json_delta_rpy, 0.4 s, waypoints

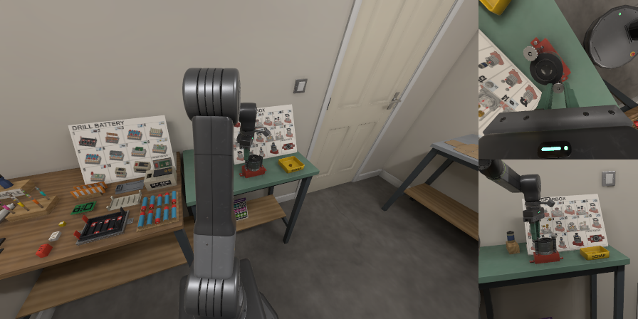R 536 -226 967, 0 0 -100, -87 50 0, 22. Base. Camera -84 -23 1427, 78 -21 -59, -26 -97 0

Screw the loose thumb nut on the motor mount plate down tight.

{"arm": {"position": {"x": 0.2, "y": 0.3, "z": -0.5}, "rotation": {"roll": 0.0, "pitch": 0.0, "yaw": -0.9}, "grip": 0.30}, "base": {"forward": -0.3, "left": -0.1, "turn_left": 0.0}}
